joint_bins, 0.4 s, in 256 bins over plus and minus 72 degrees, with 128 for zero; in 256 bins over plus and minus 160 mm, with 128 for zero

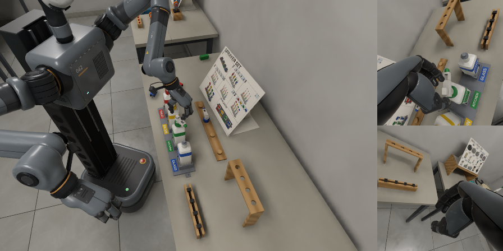R joints 100 129 -100 127 92 -52 20, 470 -469 1084, 0 0 -100, 100 0 0, 28, tips 16 24 123, 26 69 124, 6 69 124, -13 40 66. L joints 122 52 -115 126 80 -53 98, 494 13 995, -22 0 -97, -97 3 22, 37, tips 17 -20 123, 26 -73 124, 6 -73 124, -13 -40 67. Torso joints 645. Base. Camera 763 -617 1720, -21 61 -76, 94 33 0

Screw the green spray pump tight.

128 128 128 128 128 128 128 75 128 128 128 128 128 128 128 128 128 128 128 128 131 113 133 116 157 101 192 97 128 128 128 128 128 128 128 128 128 128 128 128 127 128 128 128
